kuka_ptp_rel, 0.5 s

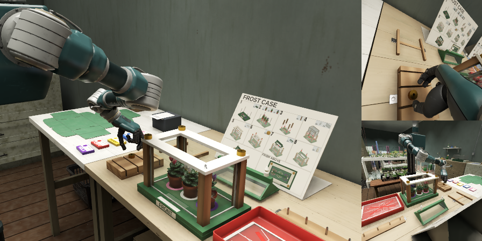R joints 62 -9 -104 76 -146 98 -53, 459 173 80, 1 0 -100, 84 -55 1, 39, tips 15 20 124, 24 74 125, 6 74 125, -10 40 66, -22 39 60. Torso joints 861. Base. Camera -139 -849 565, 61 73 -30, 77 -64 1

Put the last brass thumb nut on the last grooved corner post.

PTP_REL {A1 -6.40, A2 -0.06, A3 3.57, A4 -4.23, A5 -7.72, A6 -1.09, A7 -3.80}
GRIP(33.2)
SET_thumb({thumb_x 0.4, thumb_y 3.2, thumb_z 0.3})
SET_index({index_x 0.1, index_y -3.6, index_z 0.1})
SET_middle({middle_x 0.0, middle_y -4.4, middle_z -0.2})
